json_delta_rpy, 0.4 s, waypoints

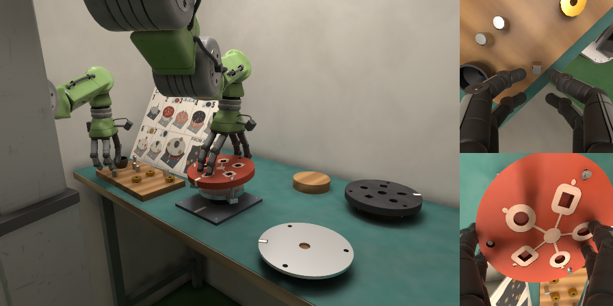R 405 -72 106, -8 6 -99, -97 21 9, 126, tips 19 -76 146, 18 74 147, -18 71 147, -18 -74 147. L 329 317 65, 0 0 -100, -88 -48 1, 26, tips 18 21 147, 18 -21 147, -18 -21 147, -18 21 147. Base. Camera -303 -528 406, 81 50 -30, 52 -85 -2

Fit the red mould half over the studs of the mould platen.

{"right": {"position": {"x": -4.2, "y": -0.1, "z": -1.2}, "rotation": {"roll": -0.9, "pitch": -1.8, "yaw": 0.1}, "thumb": {"thumb_x": -1.0, "thumb_y": -13.3, "thumb_z": -9.8}, "index": {"index_x": 0.0, "index_y": 12.7, "index_z": -8.5}, "middle": {"middle_x": 0.0, "middle_y": 14.9, "middle_z": -8.6}, "ring": {"ring_x": 0.0, "ring_y": -13.5, "ring_z": -8.7}}, "left": {"position": {"x": -0.2, "y": 0.1, "z": -0.2}, "index": {"index_x": 0.0, "index_y": 0.0, "index_z": -0.6}, "middle": {"middle_x": 0.0, "middle_y": 0.1, "middle_z": -0.6}, "ring": {"ring_x": 0.0, "ring_y": 0.0, "ring_z": -0.6}}, "base": {"forward": 0.1, "left": -0.1, "turn_left": 0.0}}
